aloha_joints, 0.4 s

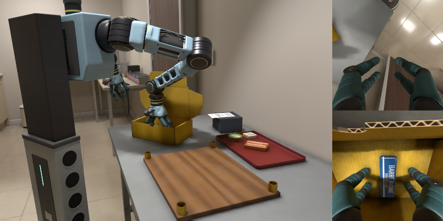R joints 72 50 -115 120 56 -66 -9, 328 -171 18, 3 -3 -100, -2 100 -3, 81, tips 19 -46 131, 19 51 130, -19 46 131, -19 -46 131. L joints 96 55 -115 125 71 -62 -16, 419 161 145, 20 -11 -97, 3 99 -11, 32, tips 19 24 131, 19 -24 131, -19 -24 131, -19 24 131. Torso joints 767. Base. Camera -570 -871 401, 79 57 -24, 58 -81 -4
[1.673, 0.960, -2.010, 2.175, 1.233, -1.077, -0.286, 0.29, 0.019, 0.024, 0.131, 0.019, -0.024, 0.131, -0.019, -0.024, 0.131, -0.019, 0.024, 0.131, 1.253, 0.864, -2.000, 2.103, 0.970, -1.153, -0.165, 0.72, 0.019, -0.046, 0.131, 0.019, 0.051, 0.130, -0.019, 0.046, 0.131, -0.019, -0.046, 0.131, 0.767, 0.000, 0.000, 0.000]

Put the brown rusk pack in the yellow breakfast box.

[1.675, 0.961, -2.009, 2.177, 1.233, -1.079, -0.285, 0.29, 0.019, 0.024, 0.131, 0.019, -0.024, 0.131, -0.019, -0.024, 0.131, -0.019, 0.024, 0.131, 1.373, 0.965, -1.970, 2.291, 1.011, -1.255, -0.123, 0.68, 0.019, -0.046, 0.131, 0.019, 0.047, 0.131, -0.019, 0.047, 0.131, -0.019, -0.047, 0.131, 0.767, 0.000, 0.000, 0.000]
